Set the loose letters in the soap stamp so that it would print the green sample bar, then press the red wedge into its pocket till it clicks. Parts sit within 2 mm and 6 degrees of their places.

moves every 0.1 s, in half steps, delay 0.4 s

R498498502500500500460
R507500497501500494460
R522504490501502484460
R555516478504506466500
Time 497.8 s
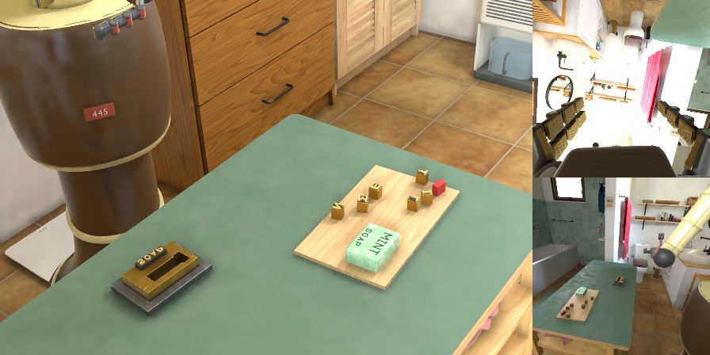C536 R418610515432511427573520435132e415516599

R590534464506508448500
R614548456508512436500
R620556459510514435460
R620560465512518435460
R620562469512520437460
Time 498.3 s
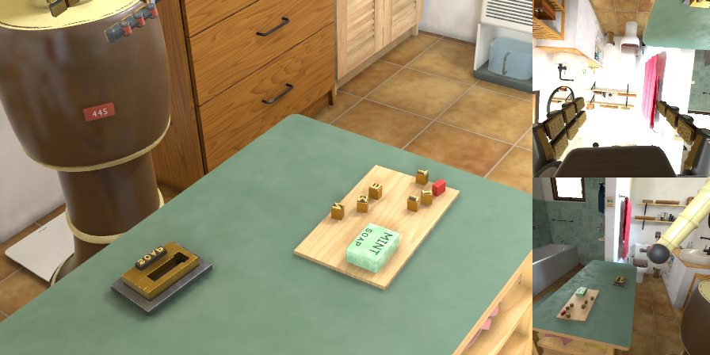C536 R428613511433526430573506432126e418516597

R619564473513522441460
R617566475515524444460
R618568479514526446460
R617570481516528448460
R617572483517528450463
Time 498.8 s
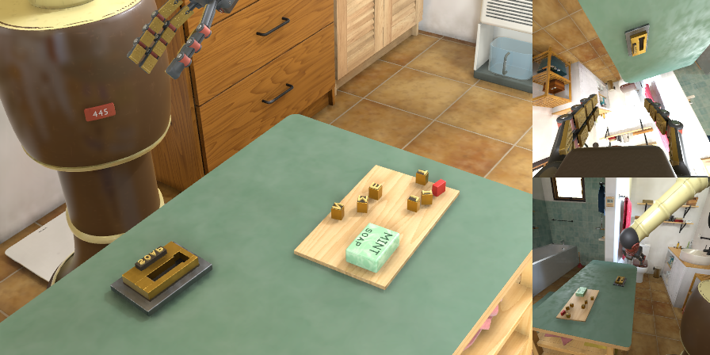C536 R459629502446563444556477420082e429520588

R617572483519530453500
R616572487518532457500
R616572489520534459500
R616574489522534459500
R616574489523534462500
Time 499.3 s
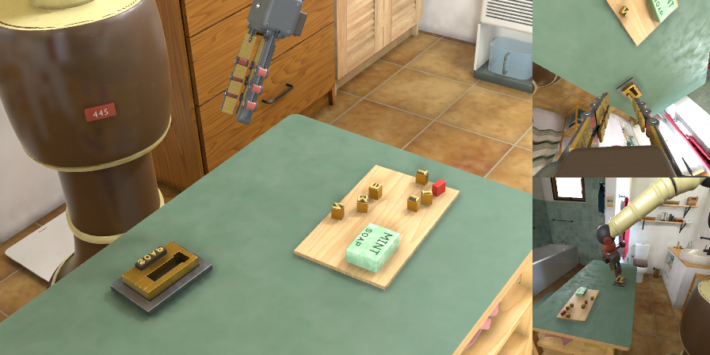C536 R489647497467588466522472406036e442530575

R605570491523532466500
R591560495522528471500
R566544496516520479500
R543526498511514484500
R520512502506508489500
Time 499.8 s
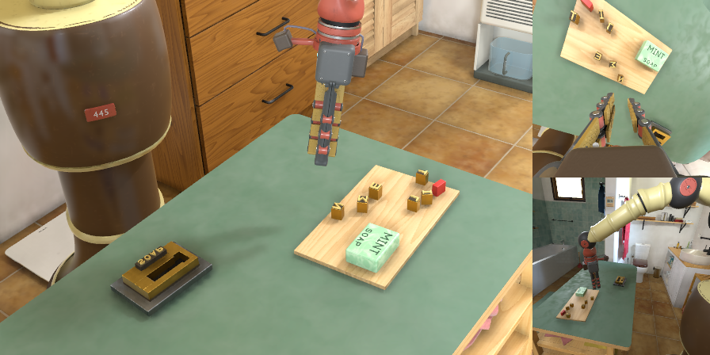C536 R516664494487598488490487401027e452544563

R506502503
Re505526495
hold
hold
R493506503500498500500
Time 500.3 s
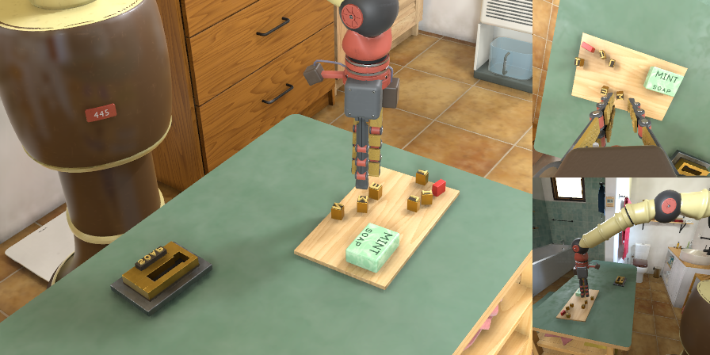C536 R529673493500600500475500403027e458557555

R487516506
R484522507500498500500
R487520504
R491520504
R491522504
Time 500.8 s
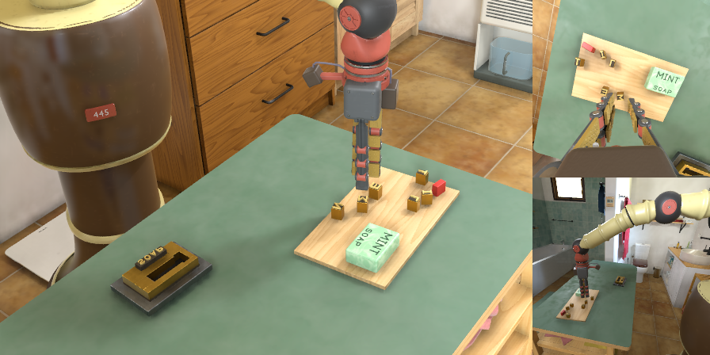C536 R529675493500600500476500403027e458558555

R495520503
R498520502500498500487
R498516502
R498510502
R498500500
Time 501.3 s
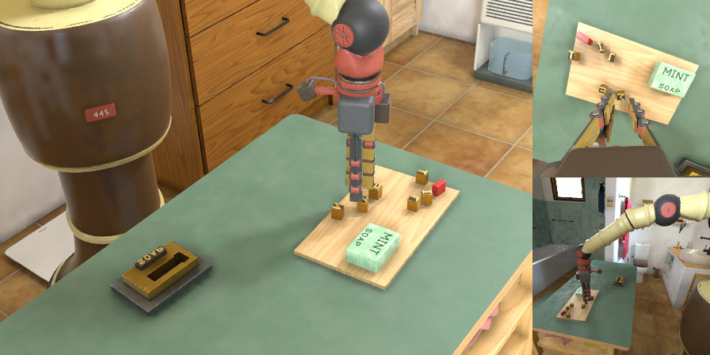C536 R527681494500600500476500403027e458560555

hold
hold
hold
hold
hold
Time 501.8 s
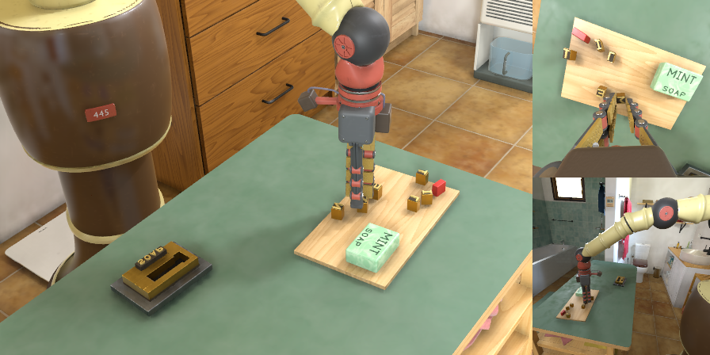C536 R527685493500600500477500403018e458563554

R495492503
hold
R495492503
hold
Re500518498
hold
R498492502
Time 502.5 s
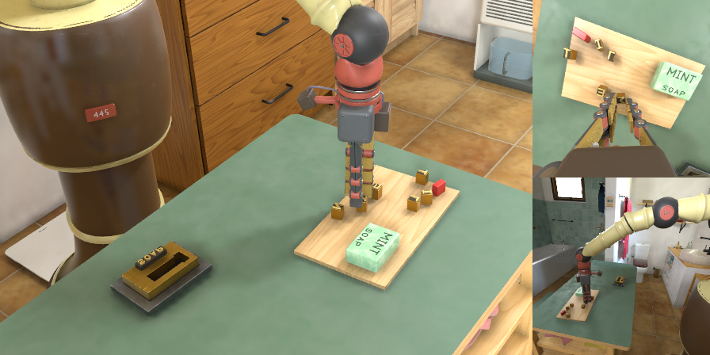C536 R527684494500600500477500403017e458562554

R498484502
R498474502
R498460502
R494450499
R485446493496496497500
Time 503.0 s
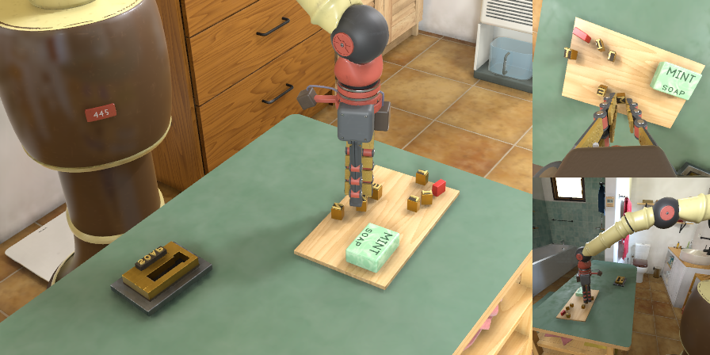C536 R527683494500600500477500403017e458562555

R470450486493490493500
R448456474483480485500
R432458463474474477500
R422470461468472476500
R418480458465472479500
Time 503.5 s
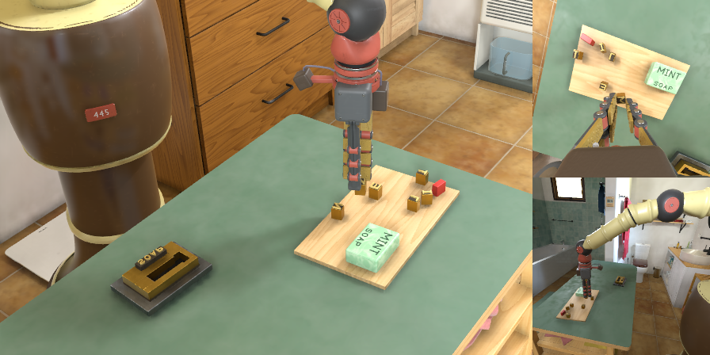C536 R525674493501600499479499402017e456556556

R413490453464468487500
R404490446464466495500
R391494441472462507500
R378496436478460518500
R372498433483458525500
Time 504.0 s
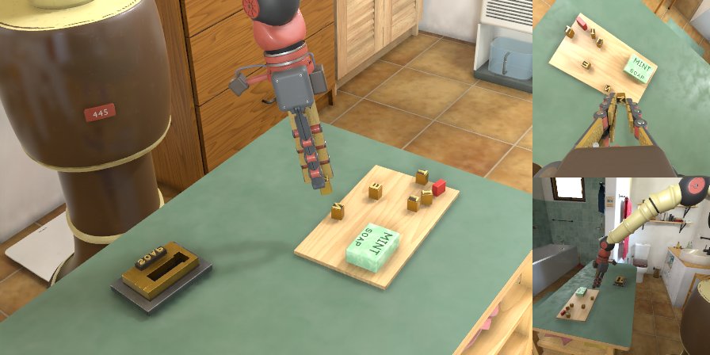C536 R506667482523594474502473404013e435539563

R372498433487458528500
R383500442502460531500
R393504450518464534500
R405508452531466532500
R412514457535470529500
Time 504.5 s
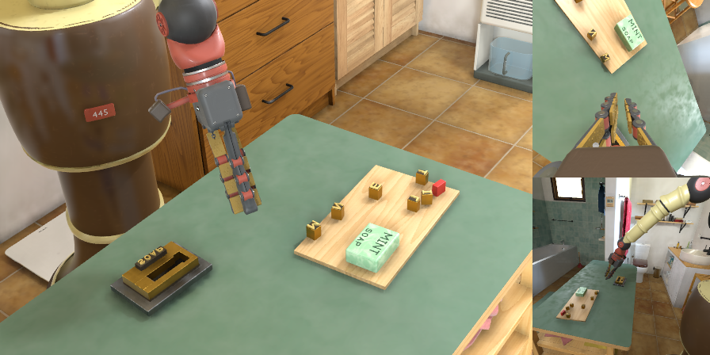C536 R480667467522591465535459416014e423537561

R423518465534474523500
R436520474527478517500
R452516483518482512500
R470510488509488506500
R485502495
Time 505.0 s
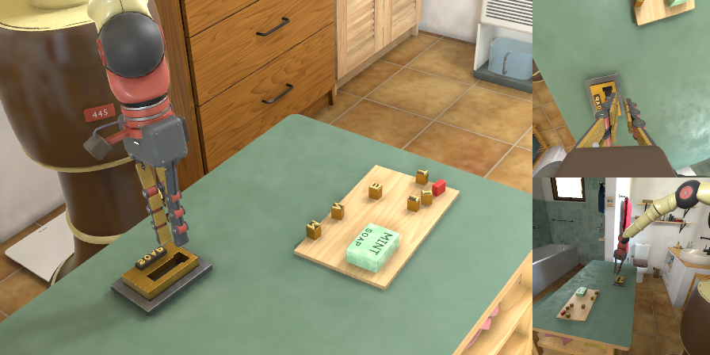C536 R453670454505599491568490427014e418543542

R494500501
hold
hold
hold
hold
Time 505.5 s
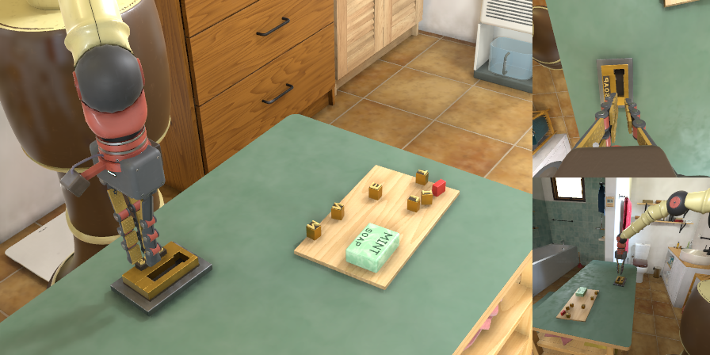C536 R446673451500600500574500433014e417548536

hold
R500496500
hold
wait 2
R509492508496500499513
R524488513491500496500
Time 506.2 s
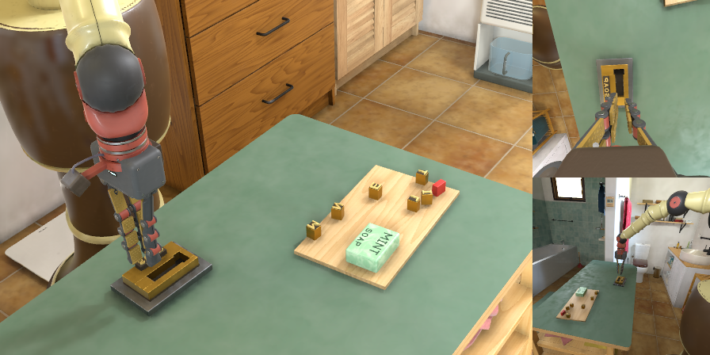C536 R447673451500600500574500433014e417549536

R547484523479500490500
R564486530470500486500
R575486536463500483500
R581488537463500479500
R590490541470500478500
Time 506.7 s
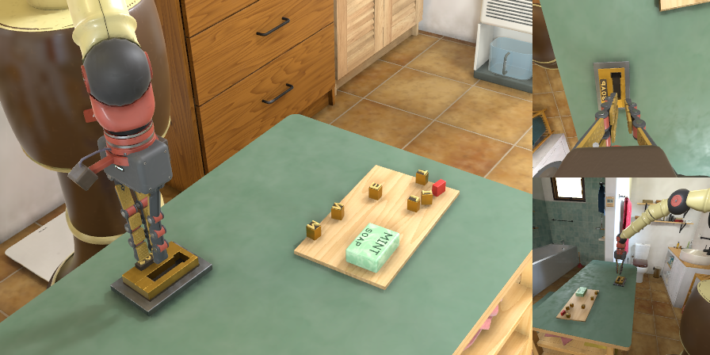C536 R452672453503600493574493433018e418545540

R600492543477500480500
R607494546492500486500
R605498550509500496500
R595502546523500506500
R584506542530500514500
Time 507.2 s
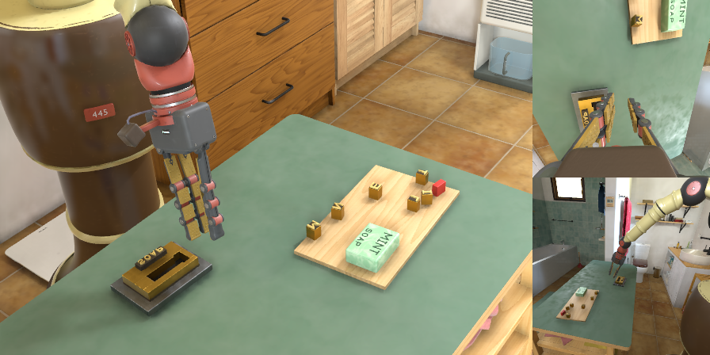C536 R473670462518592466571464439027e422538556

R572514538533500518500
R565520534533500520500
R555524533529500520500
R548522527522500514500
R533518520515500509500
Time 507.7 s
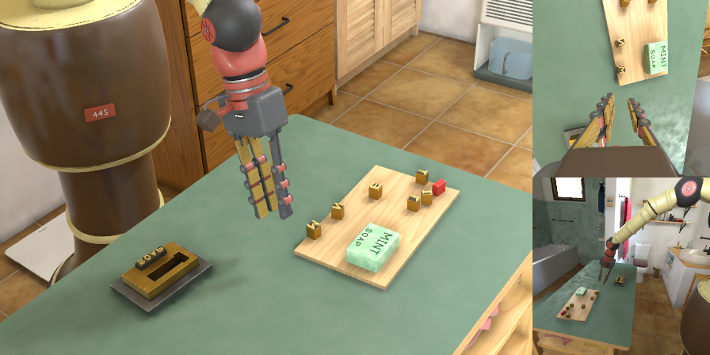C536 R495671472514597480572476434027e433541555

R520512514507500505500
R509504508
hold
R498496502500500498500
hold
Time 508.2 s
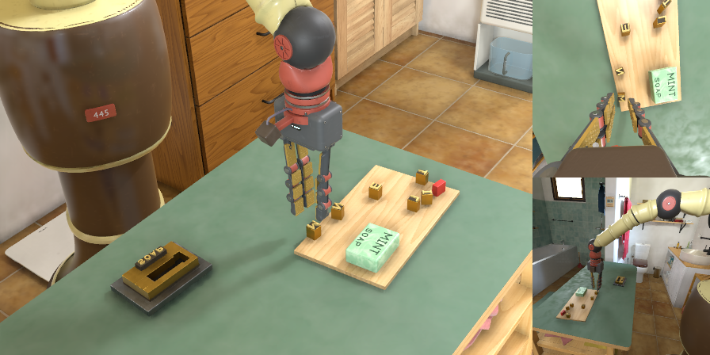C536 R508678479500600500573500432027e448555548

hold
R498508500
R496518501
R496526501
R496522501500500500487
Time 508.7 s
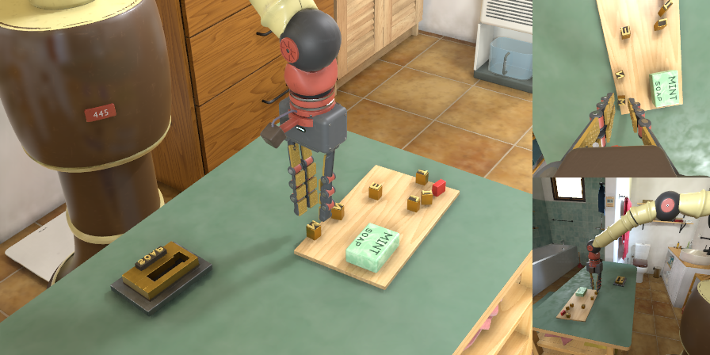C536 R509678479500600500573500432027e449555547

R498514502
R498506502
R498502502
hold
hold
